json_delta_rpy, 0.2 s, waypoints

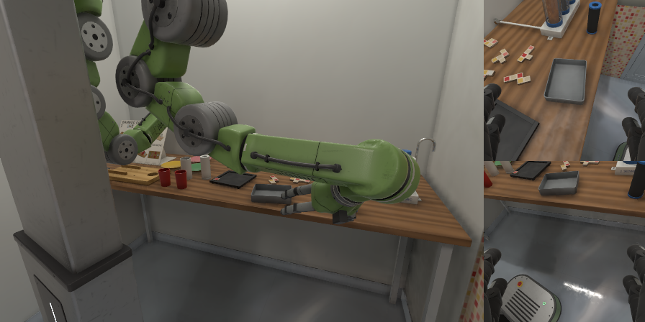R 247 -394 204, 59 52 -61, 56 -81 -16, 126, tips 18 -74 147, 18 74 147, -18 74 147, -18 -74 147. L 515 88 258, 45 -63 -63, -85 -51 -9, 126, tips 18 74 147, 18 -74 147, -18 -74 147, -18 74 147. Base. Camera -282 -561 482, 78 55 -29, 57 -82 -3

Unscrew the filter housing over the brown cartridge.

{"right": {"position": {"x": 0.8, "y": -0.6, "z": -0.6}, "rotation": {"roll": 0.1, "pitch": 0.0, "yaw": 0.0}}, "left": {"position": {"x": 0.7, "y": -0.8, "z": -0.3}}, "base": {"forward": 46.1, "left": -16.6, "turn_left": 0.0}}
